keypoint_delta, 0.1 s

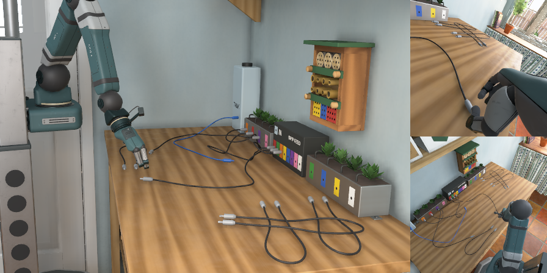R -183 438 1462, 28 95 14, 39 2 -92, 9, tips 18 30 107, 18 64 108, 6 44 74. Base. Camera 479, 0 22 97, 100 -2 0

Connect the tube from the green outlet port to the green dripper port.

R489512485494503491495502492t500500499i500500499m500499500 B500500500
